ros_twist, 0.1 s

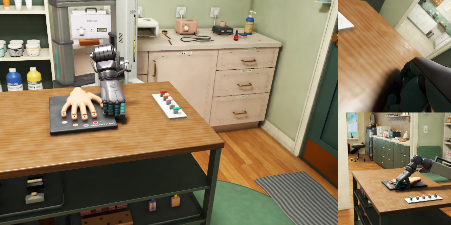R 661 -328 -2, -1 1 -100, 96 -26 -2, 12, tips 17 26 104, 17 69 105, 6 36 87, -9 31 78, -18 32 70. Camera 1547 -851 524, -68 59 -44, 63 78 6

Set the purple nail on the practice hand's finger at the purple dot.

twist: {linear: {x: 0.000, y: 0.000, z: 0.000}, angular: {x: 0.00, y: 0.00, z: 0.00}}
gripper: {position: 0.008}
thumb: {thumb_x: 0.000, thumb_y: 0.005, thumb_z: -0.012}
index: {index_x: 0.000, index_y: 0.000, index_z: 0.000}
middle: {middle_x: 0.000, middle_y: -0.010, middle_z: -0.010}
ring: {ring_x: 0.000, ring_y: 0.000, ring_z: -0.011}
little: {little_x: 0.010, little_y: -0.010, little_z: -0.020}
